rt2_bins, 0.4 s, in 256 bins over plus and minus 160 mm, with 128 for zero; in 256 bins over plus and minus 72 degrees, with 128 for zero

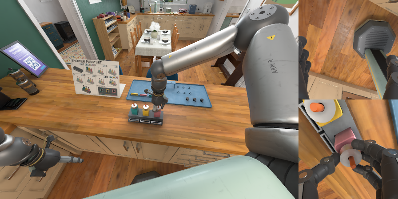R 504 -157 1065, 7 -7 -99, 73 -67 10, 30, tips 0 -21 144, 23 14 145, 0 27 147, -23 12 144. L 298 362 1038, 0 0 -100, 0 -100 0, 126, tips 0 76 145, 23 -74 147, 0 -74 147, -23 -74 147. Base. Camera 131 -15 1590, 65 -14 -75, -22 -98 0

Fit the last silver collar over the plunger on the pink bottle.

0 131 129 128 128 128 54 224 128 128 128 128 128 128 128 128 128 128 128 128 128 128 128 128 128 128 0 128 128 128 128 128 128 128 128 128 128 128 128 128 128 128
